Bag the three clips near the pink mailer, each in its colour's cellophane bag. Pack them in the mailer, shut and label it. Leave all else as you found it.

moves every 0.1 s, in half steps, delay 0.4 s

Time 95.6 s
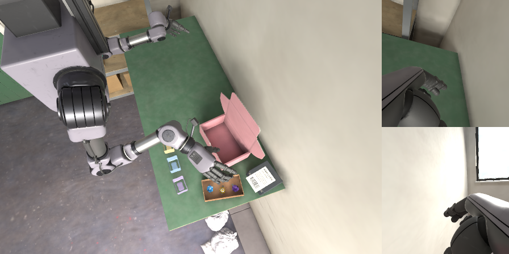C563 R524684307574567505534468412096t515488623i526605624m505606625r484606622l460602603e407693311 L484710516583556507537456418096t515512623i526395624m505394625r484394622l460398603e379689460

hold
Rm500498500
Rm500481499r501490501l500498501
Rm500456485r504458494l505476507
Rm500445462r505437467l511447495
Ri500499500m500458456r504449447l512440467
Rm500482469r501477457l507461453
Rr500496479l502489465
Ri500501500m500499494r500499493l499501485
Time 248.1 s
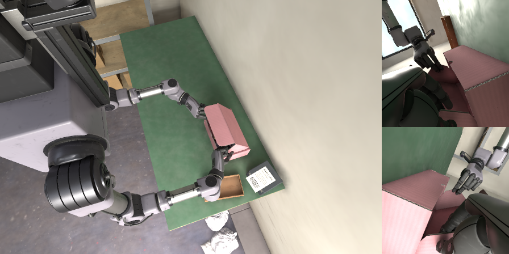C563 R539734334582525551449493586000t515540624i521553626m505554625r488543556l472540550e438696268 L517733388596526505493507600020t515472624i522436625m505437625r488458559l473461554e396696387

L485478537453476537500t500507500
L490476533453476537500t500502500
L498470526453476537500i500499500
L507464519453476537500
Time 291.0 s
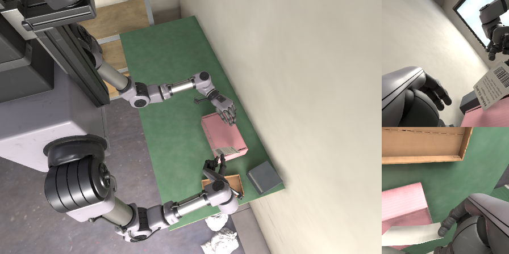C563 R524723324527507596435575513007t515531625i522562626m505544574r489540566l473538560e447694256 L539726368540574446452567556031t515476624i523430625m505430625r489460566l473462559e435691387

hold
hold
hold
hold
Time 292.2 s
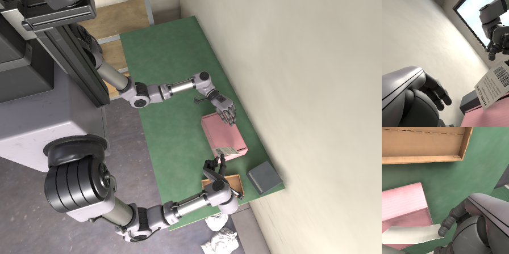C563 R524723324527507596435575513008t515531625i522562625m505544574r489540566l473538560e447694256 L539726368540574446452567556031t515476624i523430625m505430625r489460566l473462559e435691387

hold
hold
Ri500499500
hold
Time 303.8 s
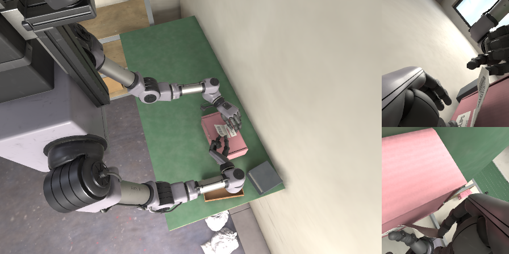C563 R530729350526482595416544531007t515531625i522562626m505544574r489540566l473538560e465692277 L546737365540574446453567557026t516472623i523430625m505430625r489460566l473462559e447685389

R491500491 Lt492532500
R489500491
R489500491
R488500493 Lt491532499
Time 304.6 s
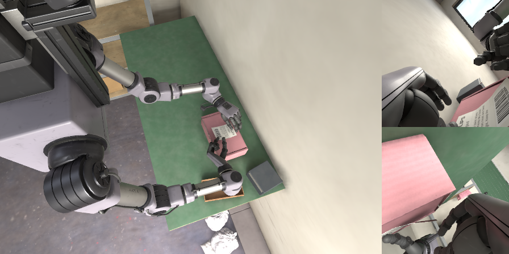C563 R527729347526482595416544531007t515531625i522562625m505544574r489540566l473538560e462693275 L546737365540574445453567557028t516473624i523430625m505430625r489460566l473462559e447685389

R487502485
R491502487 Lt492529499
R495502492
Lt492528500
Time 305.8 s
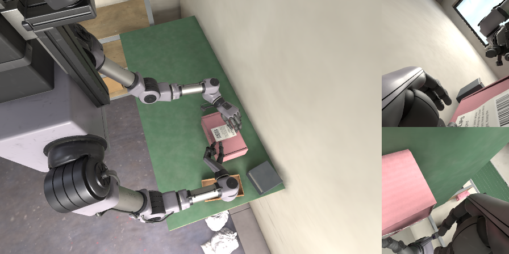C563 R523729342525482595416544531007t515531625i522562625m505544574r489540566l473538560e457694270 L546737365540574446452567557029t515474622i523430625m505430625r489460566l473462559e447685389

hold
hold
Lt494524501
hold
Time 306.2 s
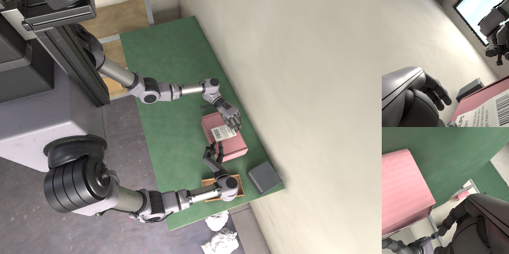C563 R522729342526482595416544531007t515531625i522562625m505544574r489540566l473538560e457694270 L546737365540574446452567557028t515473622i523430625m505430625r489460566l473462559e447685389

hold
hold
Lt494524502
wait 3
R497496490496502494500t500497500i500503501 L494506502502502500500t494525501
R494490475491502487500t500494500i500506501 L494498502t494526502
R491482459487502481500t500491499i501509500 L490486501
R489474451484502475500t500489500i501510500 L482480499
R488474445482502473500t500489500i501511500 L465486489t499514500
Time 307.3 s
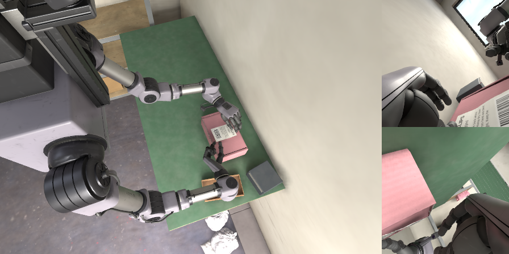C563 R523729342526482595416545531008t515531625i522562625m505544574r489540566l473538560e457694270 L546737365540574446453567557028t515473622i523430625m505430625r489460566l473462559e447685389

R488474443482502473500t500488500i501511500 L451494483t501505500
R488474443482504473500t500490500i501510500 L453504483t503498500
R488474445482504471500t500493500 L467514488t503491500
R490472445482502471500 L482520495t503488500
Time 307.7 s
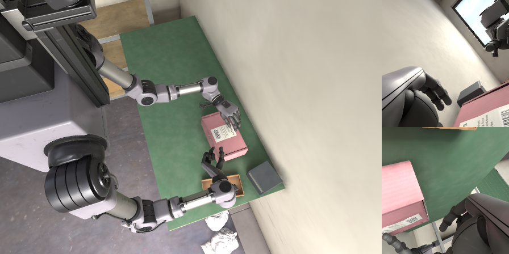C563 R521725333525489596425561526023t515520624i523573626m505544574r489540566l473538560e450695262 L544733365539574446453567558047t510493625i523430625m505430625r489460566l473462559e444687387

R490472443482502471500 L492526497t503489500
R490474445482504471500 L498524498t503492500
R490474447484504473500 L498520498t502496500
R491480457487502479500 L498514496
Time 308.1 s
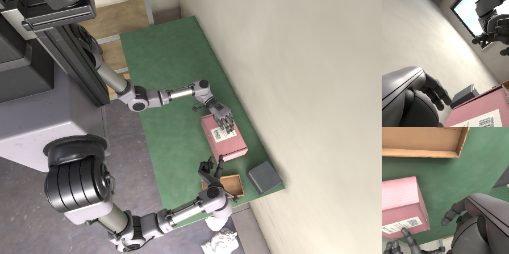C563 R518719320526497597441579518040t515509625i524584626m505544574r489540566l473538560e442693249 L536734362540574446453567558043t512488625i523430625m505430625r489460566l473462559e434691383

R494486470491500485500 Lt501504501
R495492486 Lt500507501
R498498496498500498500 Lt500509502
L498498498t500510502
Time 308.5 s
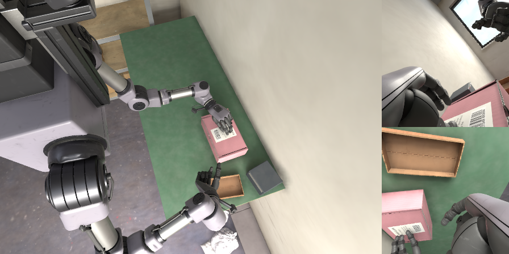C563 R516714308528505596459591508041t515508625i524584626m505544574r489540566l473538560e436686233 L535737362539574446453567558026t516471623i523430625m505430625r489460566l473462559e434691383

L498490498t499511502
L494482498t499510501
L486474497t499508501
L471480490t499500500
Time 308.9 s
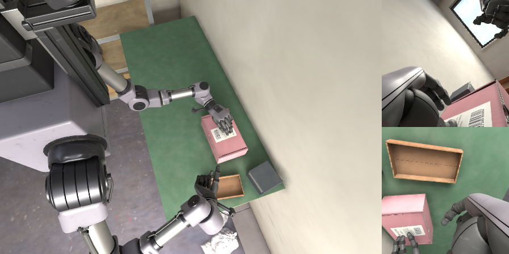C563 R516712306528507596463593504041t515508625i524584626m505544574r489540566l473538560e434683227 L535738362539574446453567558025t516471623i523430625m505430625r489460566l473462559e434691383

L457492485t500496500
L463508487t500495499
L477516490
L492522495
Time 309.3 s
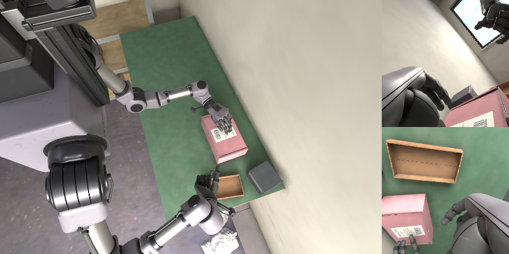C563 R516712306528506596463593504041t515508625i524584626m505544574r489540566l473538560e434683227 L533733361540574446453567558037t515482625i523430625m505430625r489460566l473462559e431692382

L498524500
L500520502
L500514500
R500500498 L500512498t499504501
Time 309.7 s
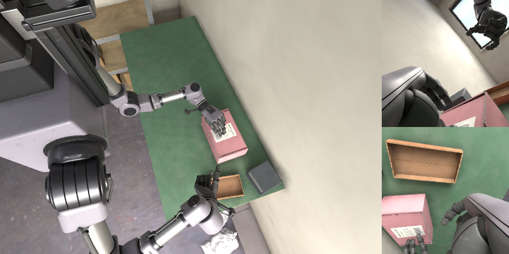C563 R516712306528506596463593504041t515508625i524584626m505544574r489540566l473538560e434683227 L526735358540574446453567558032t515477624i523430625m505430625r489460566l473462559e424694378

Lt499506502
Lt498509502
L500504498t498511502
L500494498t498512502
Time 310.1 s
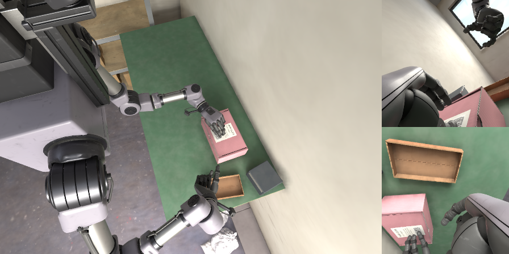C563 R516712306528506596463593504041t515508625i524584626m505544574r489540566l473538560e434683227 L526738359540574446453567558026t516471623i523430625m505430625r489460566l473462559e424694379

L498482498t498513502
L494468504t498511502
L491456511t499505501
L480446529t501496500
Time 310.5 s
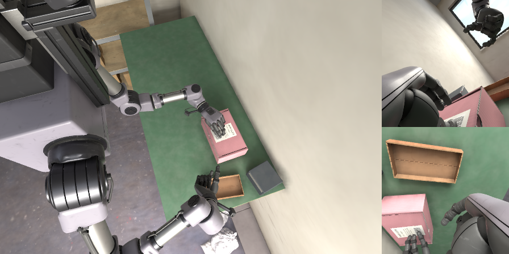C563 R516712306528506596463593504041t515508625i524584626m505544574r489540566l473538560e434683227 L526738359539574446453567558026t516471623i523430625m505430625r489460566l473462559e425694379

L465442546t501494499
L450450561500502500500t501494499
L441458572
L439460576
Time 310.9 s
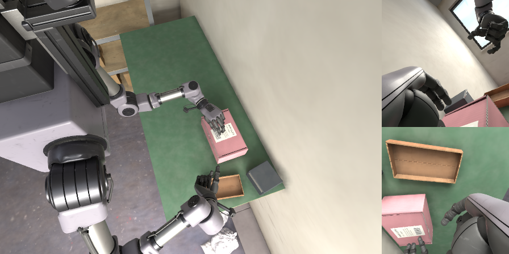C563 R516712305528506596463593504041t515508625i524584626m505544574r489540566l473538560e435683227 L525730360540574446453567558038t514483625i523430625m505430625r489460566l473462559e422695378

L439462576
L445466568
L456472557
R500500500 L476484530
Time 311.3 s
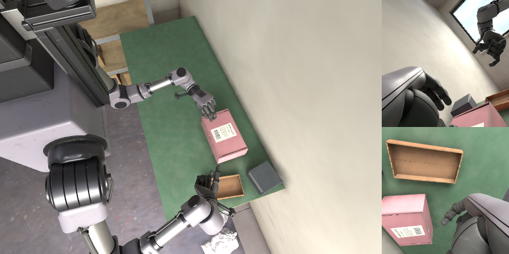C563 R516712306528506596463593504041t515508625i524584626m505544574r489540566l473538560e435683227 L513719375539575447453566558032t515477625i523430625m505430625r489460566l473462559e411696389

hold
L500500498
hold
hold
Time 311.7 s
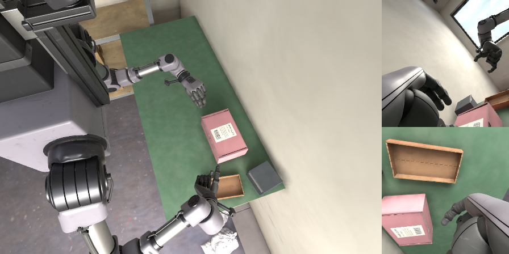C563 R516712306528506596463593504041t515508625i524584626m505544574r489540566l473538560e435683227 L502712388539575447453566558031t515477624i523430625m505430625r489460566l473462559e397692409

hold
R500500498
R502500498
hold
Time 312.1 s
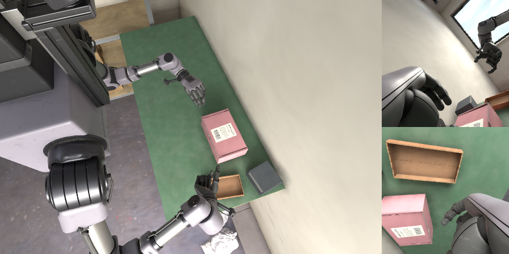C563 R516712306528506596463593504041t515508625i524584626m505544574r489540566l473538560e434683227 L502712388539575446453567558031t515477624i523430625m505430625r489460566l473462559e396691411

hold
hold
hold
hold
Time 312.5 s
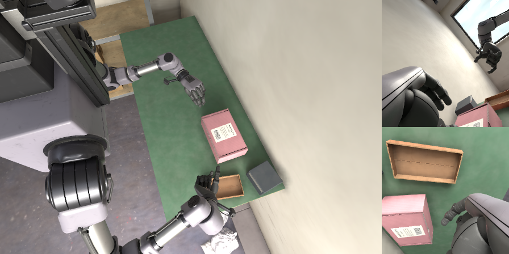C563 R516712305528506596463593504041t515508625i524584626m505544574r489540566l473538560e435682226 L502712388539575446453567558031t515477624i523430625m505430625r489460566l473462559e396691411

hold
hold
hold
hold
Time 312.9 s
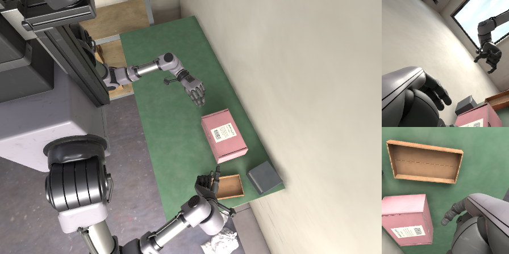C563 R516712305528506596463593504041t515508625i524584626m505544574r489540566l473538560e435682226 L502712388539575446453567558031t515477624i523430625m505430625r489460566l473462559e396691411

hold
hold
hold
hold
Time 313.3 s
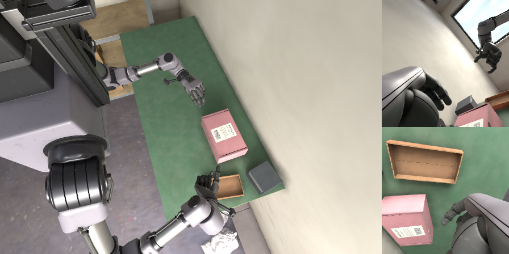C563 R516712305528506596463593504041t515508625i524584626m505544574r489540566l473538560e435682226 L502712388539575446453567558031t515477624i523430625m505430625r489460566l473462559e396691411

hold
hold
hold
hold
hold
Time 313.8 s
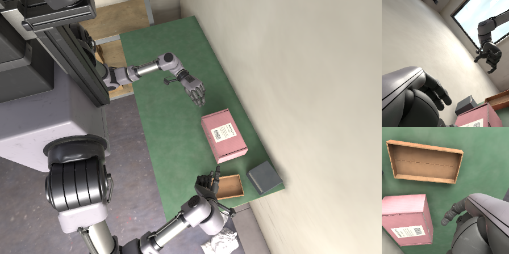C563 R516712305528506596463593504041t515508625i524584626m505544574r489540566l473538560e435682226 L502712388539575446453567558031t515477624i523430625m505430625r489460566l473462559e396691411

hold
hold
hold
hold
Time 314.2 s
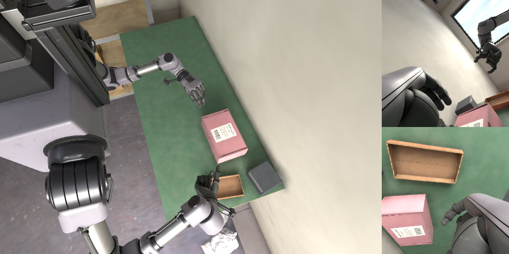C563 R516712305528506596463593504041t515508625i524584626m505544574r489540566l473538560e435682226 L502712388539575446453567558031t515477624i523430625m505430625r489460566l473462559e396691411

hold
hold
hold
hold
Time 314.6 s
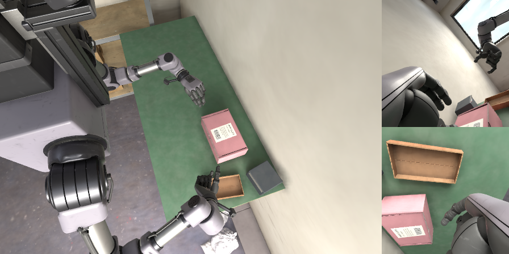C563 R516712305528506596463593504041t515508625i524584626m505544574r489540566l473538560e435682226 L502712388539575446453567558031t515477624i523430625m505430625r489460566l473462559e396691411

done
